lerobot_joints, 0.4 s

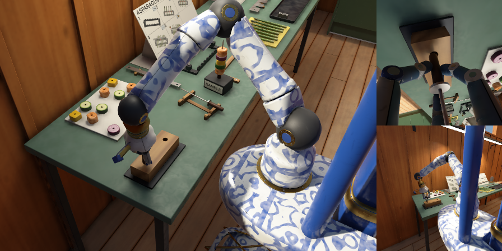R joints -162 -47 -115 113 -66 72 118, 458 142 900, 15 -30 -94, 77 -57 30, 10, tips 0 -21 145, 8 5 145, -9 4 145. Torso joints 519. Base. Camera 11 714 1676, 34 -65 -68, -87 -49 3
{"j1.pos": -162.4, "j2.pos": -47.0, "j3.pos": -115.1, "j4.pos": 113.0, "j5.pos": -66.3, "j6.pos": 71.6, "j7.pos": 117.7, "grip.pos": 7, "thumb_x.pos": 0.0, "thumb_y.pos": -20.9, "thumb_z.pos": 144.9, "index_x.pos": 8.1, "index_y.pos": 4.8, "index_z.pos": 145.2, "middle_x.pos": -8.6, "middle_y.pos": 3.7, "middle_z.pos": 144.9, "t1.pos": 519.4, "forward.pos": 0.0, "left.pos": 0.0, "turn_left.pos": 0.0}

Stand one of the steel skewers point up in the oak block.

{"j1.pos": -162.3, "j2.pos": -51.4, "j3.pos": -114.6, "j4.pos": 113.5, "j5.pos": -70.6, "j6.pos": 72.6, "j7.pos": 120.6, "grip.pos": 0, "thumb_x.pos": 0.0, "thumb_y.pos": -9.9, "thumb_z.pos": 139.9, "index_x.pos": 1.2, "index_y.pos": -6.9, "index_z.pos": 139.2, "middle_x.pos": -2.6, "middle_y.pos": 1.0, "middle_z.pos": 141.0, "t1.pos": 519.7, "forward.pos": 0.1, "left.pos": -0.2, "turn_left.pos": 0.0}
